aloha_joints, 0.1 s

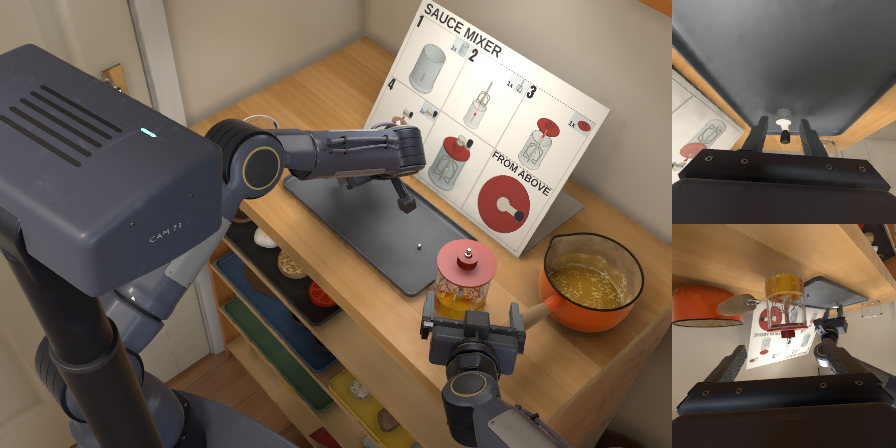R joints 77 37 81 144 16 -32 -72, 446 -167 152, 85 36 -38, -39 92 0, 110. L joints -15 68 -1 54 -62 69 105, 683 173 34, 27 55 -79, -89 45 1, 45. Torso joints 527. Base. Camera -186 -328 1065, 55 34 -76, 53 -85 0
[-0.267, 1.191, -0.024, 0.939, -1.074, 1.207, 1.825, 0.40, 1.339, 0.648, 1.421, 2.512, 0.275, -0.559, -1.252, 1.00, 0.527, 0.000, 0.000, 0.000]

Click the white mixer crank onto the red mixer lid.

[-0.252, 1.207, -0.029, 0.930, -1.078, 1.186, 1.823, 0.40, 1.339, 0.648, 1.421, 2.513, 0.275, -0.559, -1.252, 1.00, 0.527, 0.000, 0.000, -0.001]
